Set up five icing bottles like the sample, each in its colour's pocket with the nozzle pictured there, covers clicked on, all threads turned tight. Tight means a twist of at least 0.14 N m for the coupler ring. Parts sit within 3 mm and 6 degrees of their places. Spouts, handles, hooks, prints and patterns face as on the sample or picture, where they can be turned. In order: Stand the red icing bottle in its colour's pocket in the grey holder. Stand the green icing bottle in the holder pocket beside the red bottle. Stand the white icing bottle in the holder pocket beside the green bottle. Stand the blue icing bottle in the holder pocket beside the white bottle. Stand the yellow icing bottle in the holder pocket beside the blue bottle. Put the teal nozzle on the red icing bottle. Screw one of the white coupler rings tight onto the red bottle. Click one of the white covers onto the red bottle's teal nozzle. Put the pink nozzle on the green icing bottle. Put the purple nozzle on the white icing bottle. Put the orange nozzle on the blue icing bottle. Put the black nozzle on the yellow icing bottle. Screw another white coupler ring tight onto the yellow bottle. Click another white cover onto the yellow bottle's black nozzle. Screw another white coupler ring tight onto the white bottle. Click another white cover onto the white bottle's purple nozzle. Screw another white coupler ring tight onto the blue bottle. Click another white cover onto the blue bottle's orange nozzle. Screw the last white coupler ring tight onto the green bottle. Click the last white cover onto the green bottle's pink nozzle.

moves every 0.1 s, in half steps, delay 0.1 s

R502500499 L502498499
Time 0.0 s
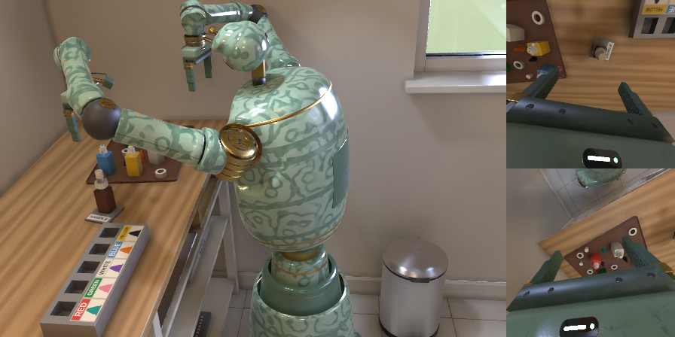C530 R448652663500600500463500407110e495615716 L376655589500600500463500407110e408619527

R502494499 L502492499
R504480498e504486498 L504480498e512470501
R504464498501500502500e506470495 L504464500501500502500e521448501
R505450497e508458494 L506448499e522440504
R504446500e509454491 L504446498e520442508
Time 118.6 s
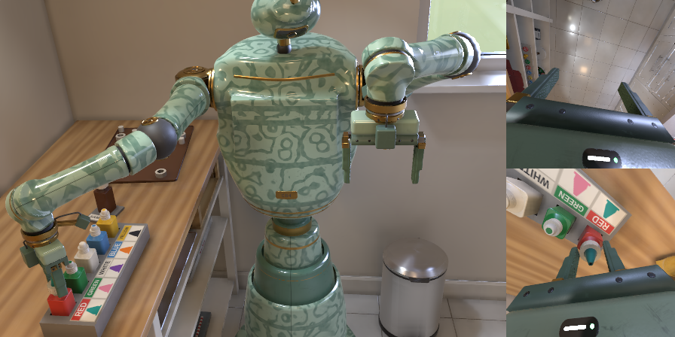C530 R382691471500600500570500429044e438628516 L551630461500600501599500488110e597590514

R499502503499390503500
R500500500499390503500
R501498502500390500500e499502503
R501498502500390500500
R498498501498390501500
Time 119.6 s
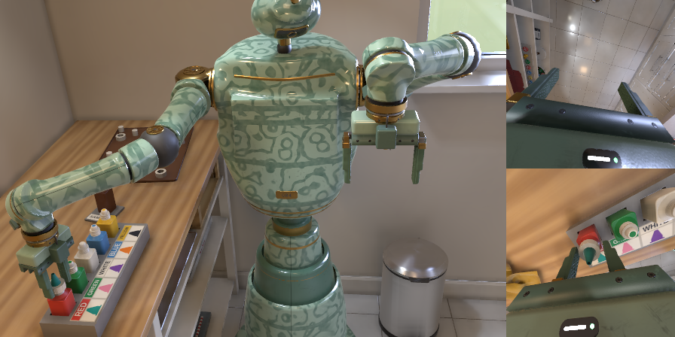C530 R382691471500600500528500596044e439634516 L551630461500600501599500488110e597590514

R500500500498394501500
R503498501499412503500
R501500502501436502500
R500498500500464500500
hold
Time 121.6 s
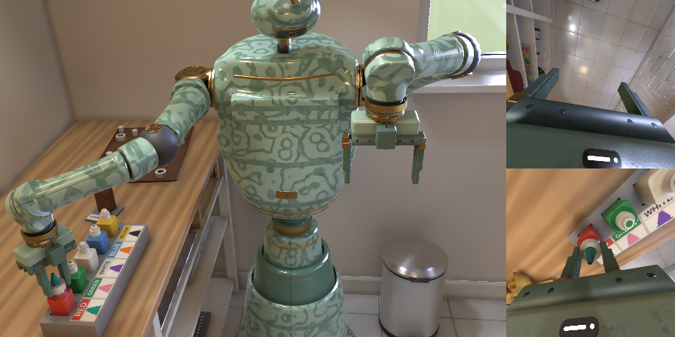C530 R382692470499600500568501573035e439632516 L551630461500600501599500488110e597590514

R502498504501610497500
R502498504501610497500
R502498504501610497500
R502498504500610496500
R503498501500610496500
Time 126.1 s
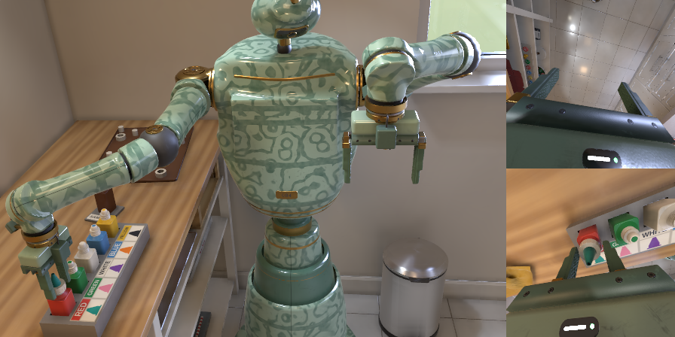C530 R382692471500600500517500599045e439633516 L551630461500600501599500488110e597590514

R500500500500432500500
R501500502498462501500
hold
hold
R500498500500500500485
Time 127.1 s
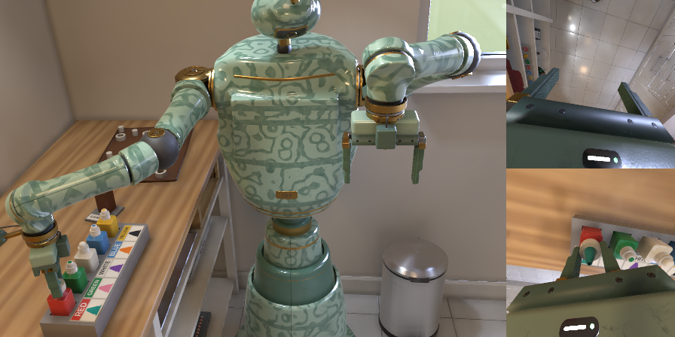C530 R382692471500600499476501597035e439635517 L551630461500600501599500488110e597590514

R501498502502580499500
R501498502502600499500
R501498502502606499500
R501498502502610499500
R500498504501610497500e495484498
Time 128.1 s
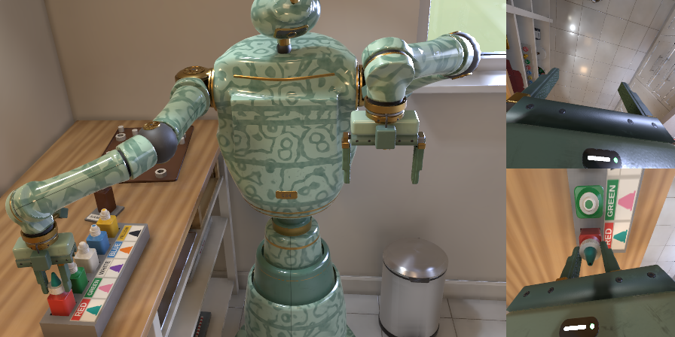C530 R381692471499600500599501486035e438630516 L551630461500600501599500488110e597590514

R504498503501610497500
R503500501501610497500
R503500501499610498500e495486498
R503500501499610498500
R503498501499610498500
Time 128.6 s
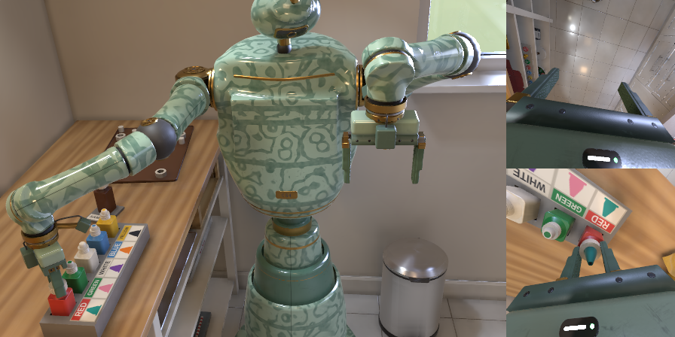C530 R382692471499600500538501407035e438628516 L551630461500600501599500488110e597590514

R500500500499608498500
R500500500499610498500
R501498502499610498500
R501498502499608498500
R503498501501602497500
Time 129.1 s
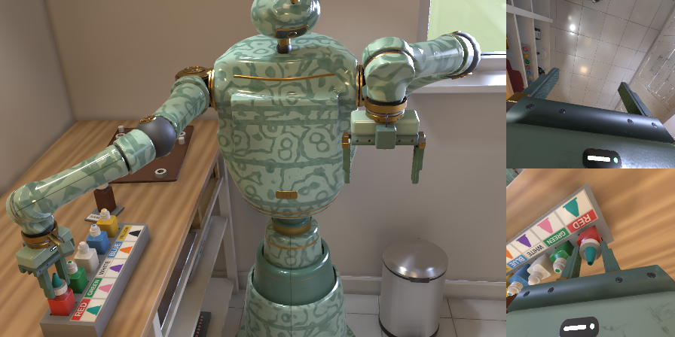C530 R382692471499600500449499414035e438627516 L551630461500600501599500488110e597590514

R501498502501590497500
R500498504500556500500
hold
hold
hold
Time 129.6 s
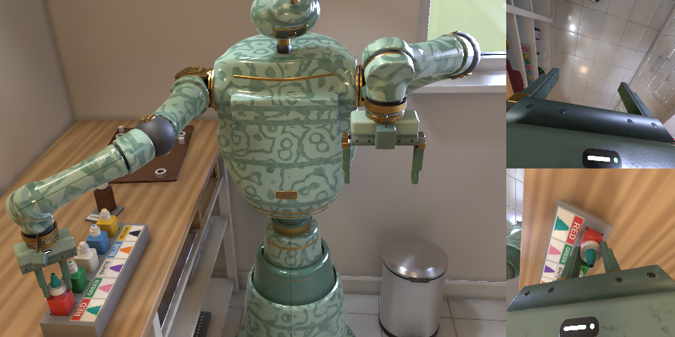C530 R382692470499600499413499450035e438627517 L551630461500600501599500488110e597590514

hold
R500498504502520499500
R500498504502536499500
R500498504500526500500
R502498504500510500500
hold
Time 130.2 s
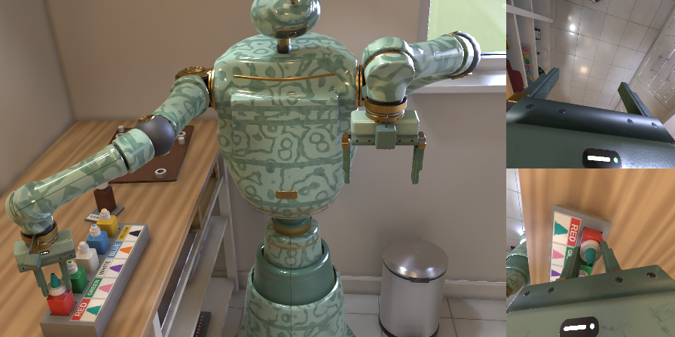C530 R381692470499600499407499464036e437626517 L551630461500600501599500488110e597590514

hold
hold
R502498504502502499511
hold
hold
hold
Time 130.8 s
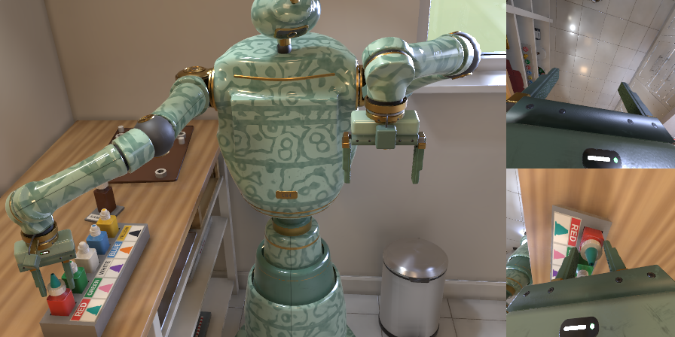C530 R382692471500600500406500466046e437627517 L551630461500600501599500488110e597590514

R501492502
R501480502
R499456503
R498432505e503452505
R499422519500498500500
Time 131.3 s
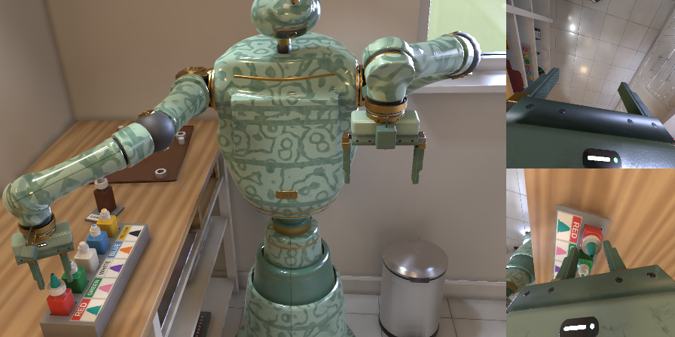C530 R382686471500600500406500466046e438624517 L551630461500600501599500488110e597590514

R496424540500494500500
R492444563500492500500
R491468582500490500500
R488488594500488500500
R487498604501486502500
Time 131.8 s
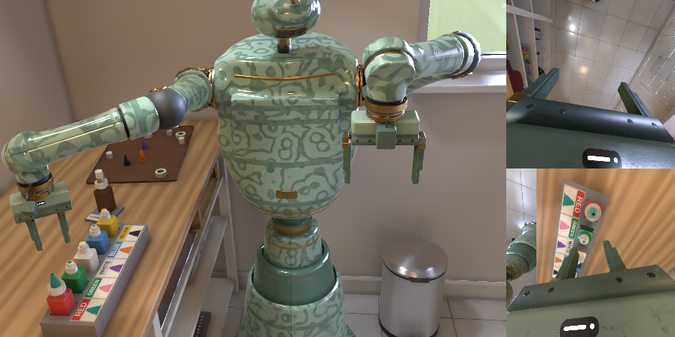C530 R380671486500600499408500460046e445611517 L551630461500600501599500488110e597590514

R487502608503486501491
R488502610502486499500
R486502611502486499500
R486502611503486501500
R486502611503486501500
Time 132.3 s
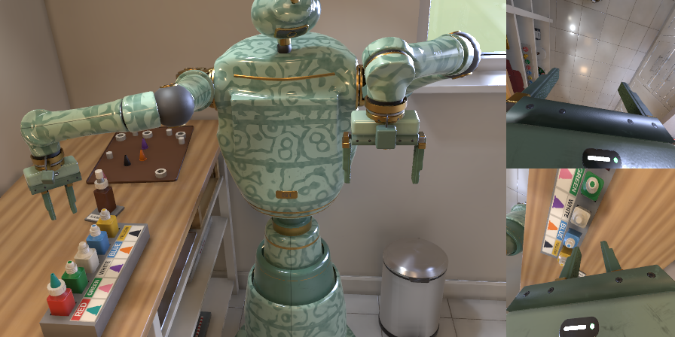C530 R377671515500600499414500448037e450610517 L551630461500600501599500488110e597590514

R486502611500486500500
R486504611500486500500e470498502
R486506611503486501500
R486508611503486501500
R486510611503486501500
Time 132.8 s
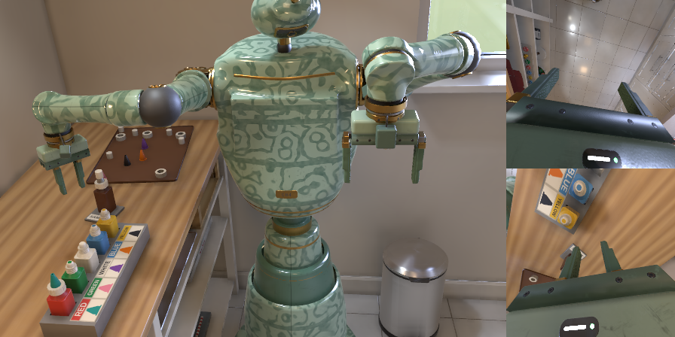C530 R374672545500600499422499437037e443610518 L551630461500600501599500488110e597590514

R485510609502486499500
R485510609502486499500
R488512610501488502500
R488514610501488502500
R487516608503486501500
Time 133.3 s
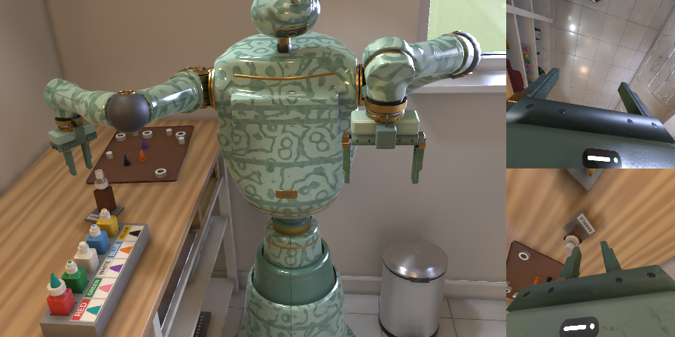C530 R371675574500600499431499428037e424614522 L551630461500600501599500488110e597590514

R487516608503486501500
R487516608500486500500
R488518608500486500500
R488522608501486502500
R488522606503486501500e429532571
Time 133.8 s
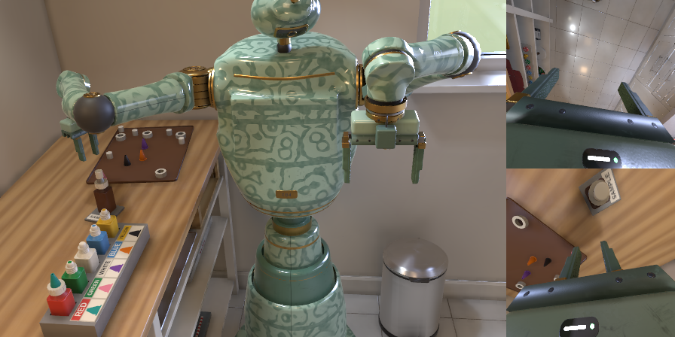C530 R368680604500600499441499419037e401619536 L551630461500600501599500488110e597590514

R487522604503488501500e433532583
R488522606500486500500
R487524604501486502500
R488524606501486502500
R488524606501488502500
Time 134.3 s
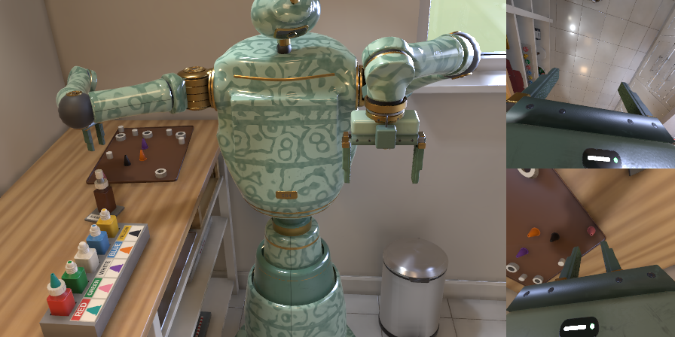C530 R365687633500600499452499412037e383626560 L551630461500600501599500488110e597590514

R487524604501488502500
R487524601503486501500
R487524597503488501500
R489532582501490502500
R491546565501492502500
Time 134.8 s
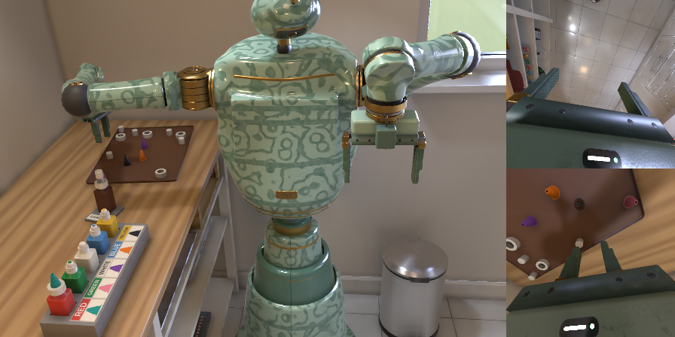C530 R363693660500600499463500407037e375629587 L551630461500600501599500488110e597590514

R492550540501494502500
R495540516
R498526501
R499512498
hold
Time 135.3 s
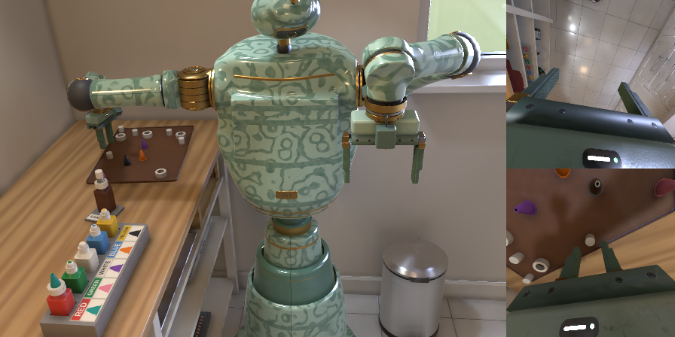C530 R362704667500600499466499406037e375631599 L551630461500600501599500488110e597590514

hold
hold
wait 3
R500512500
R500524500
R500536500
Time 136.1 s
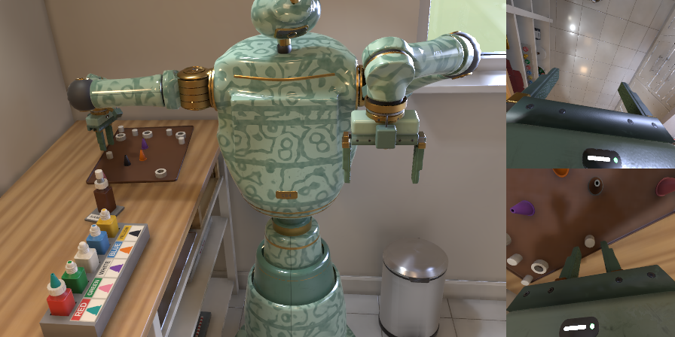C530 R362706667500600500466500406037e375631599 L551630461500600501599500488110e597590514

R500542500
R500536500
R500522500
R501510502
hold
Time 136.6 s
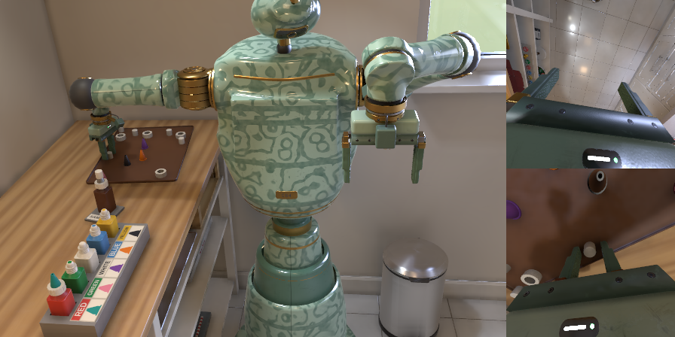C530 R362714668500600500466499406037e376631602 L551630461500600501599500488110e597590514

hold
R500500500500500500463
hold
hold
hold
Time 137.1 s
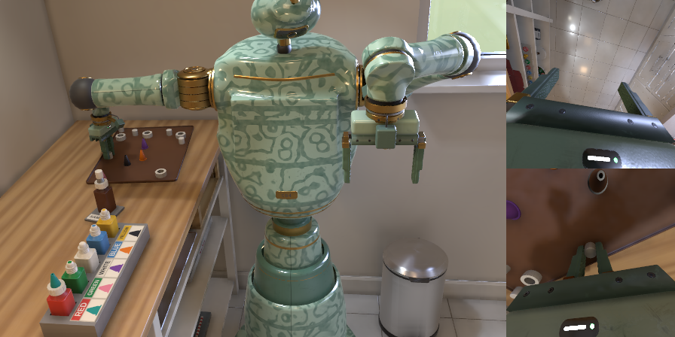C530 R362714668500600500466499406020e376631602 L551630461500600501599500488110e597590514

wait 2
R500486500
R501468497
R503444485500502500500
R505426466
R508432437499504498500
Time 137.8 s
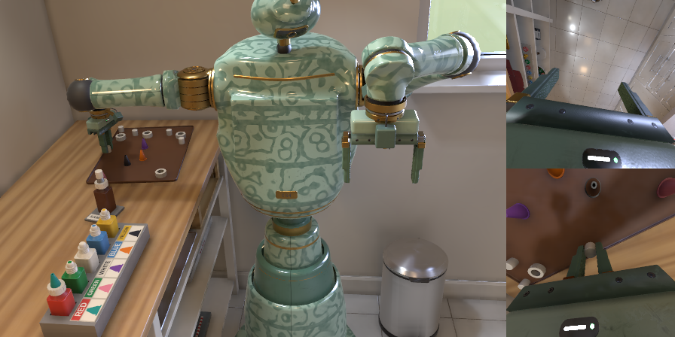C530 R362703664499600500465500406020e375630594 L551630461500600501599500488110e597590514

R511446413499508498500
R513458399499510498500
R513464396499508498500
R513468396497508499500e530490401
R513468396497510499500
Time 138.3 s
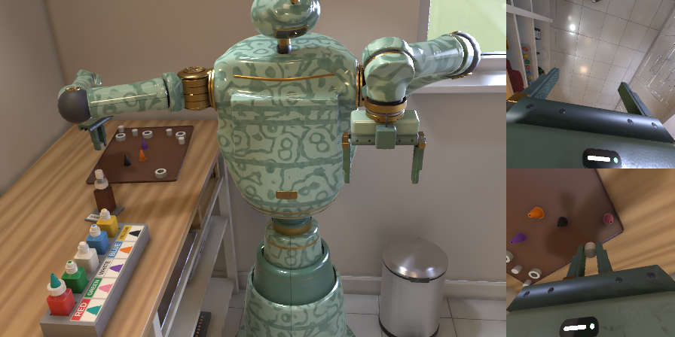C530 R364692640499600501459500409020e378628572 L551630461500600501599500488110e597590514

R512466394499510498500
R514466393499508498500
R514468393499508498500
R512468394497510499500
R512470394497510499500
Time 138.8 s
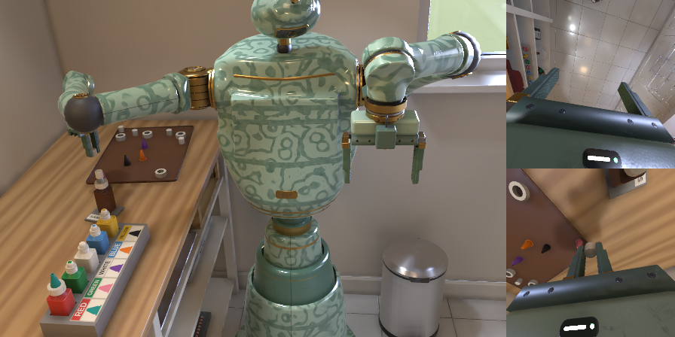C530 R367684611500600501451500413020e391623546 L551630461500600501599500488110e597590514

R512472394499510498500
R512474394499510498500
R514476393499508498500e586482444
R514478393498508501500
R512480392498510501500
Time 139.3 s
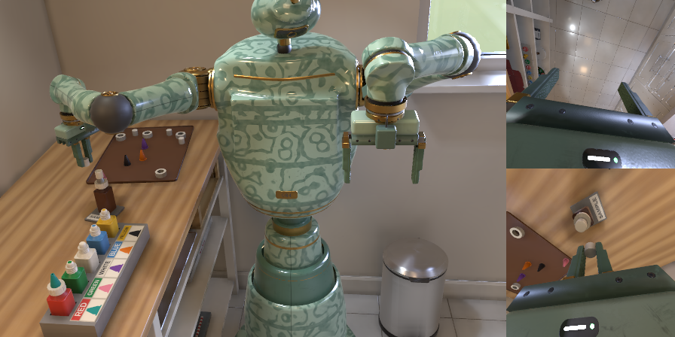C530 R370677582500600500443500418020e413616527 L551630461500600501599500488110e597590514

R512482392499510498500
R512484394499508498500
R513486392497508499500
R513488392498508501500
R513490392500510500500
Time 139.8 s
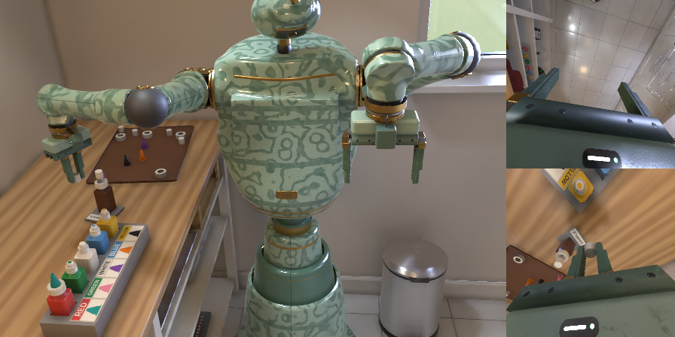C530 R374672550500600500436500423020e439610519 L551630461500600501599500488110e597590514

R513492392499510498500
R513496392497508499500
R512498392498508501500
R512498392498510501500
R513500392497510499500
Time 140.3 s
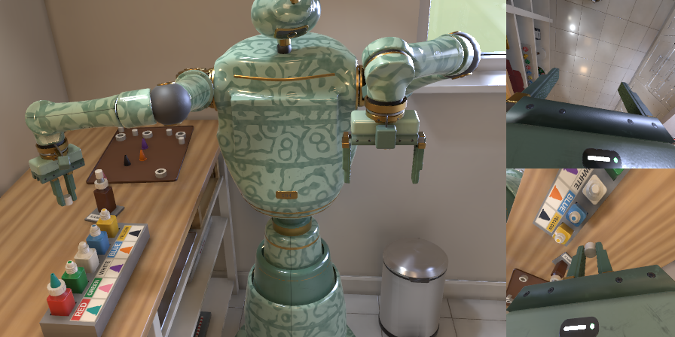C530 R377671520500600501429500429020e449608518 L551630461500600501599500488110e597590514

R513502392497510499500
R512502392497508499500
R512502392497508499500
R512500392498510501500
R510500398498510501500
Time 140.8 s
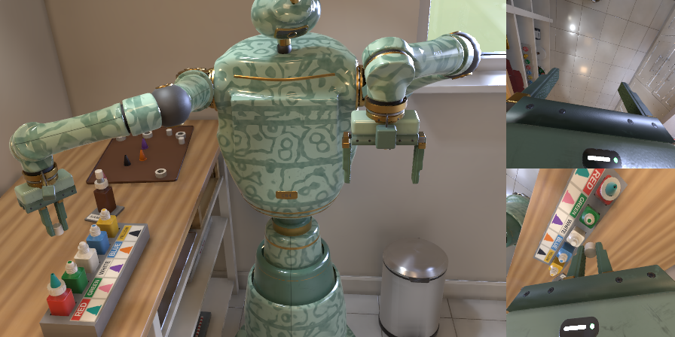C530 R380671490500600500423500436020e447610517 L551630461500600501599500488110e597590514

R509502405497508499500
R508510424497506499500
R505518445499504498500
R500522470
R497524490498502501500
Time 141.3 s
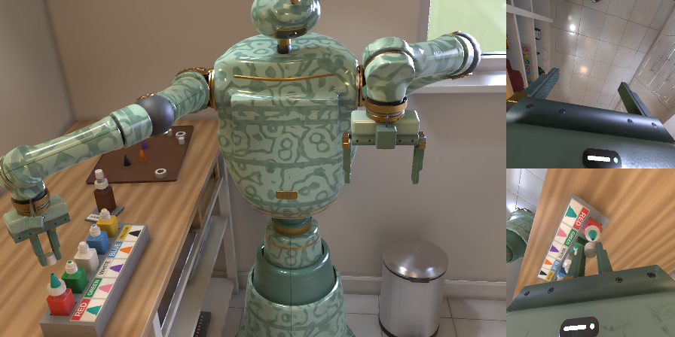C530 R382674471500600501420500439020e438615518 L551630461500600501599500488110e597590514

R499518498
R500508500
hold
hold
hold
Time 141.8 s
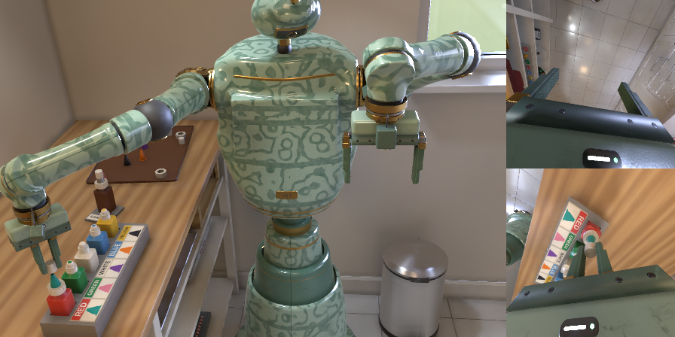C530 R382677470499600500420500440020e437617517 L551630461500600501599500488110e597590514

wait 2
R497506504
R496514505
R496520502
R498520501
R501520502
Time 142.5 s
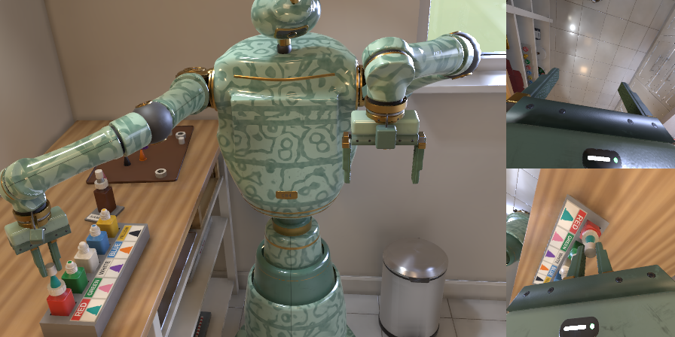C530 R381680471500600500420500440020e437619517 L551630461500600501599500488110e597590514

R501518502
R500516500
R500514500
R500520500
R498526501
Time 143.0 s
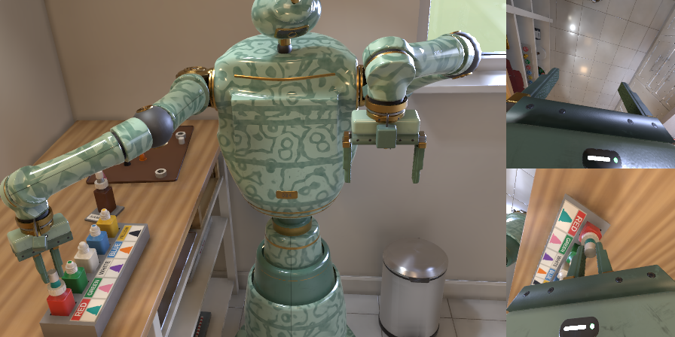C530 R381684471499600500420499440020e437621517 L551630461500600501599500488110e597590514

R498526501
R498524501
R498514501
R498504501
R498494501
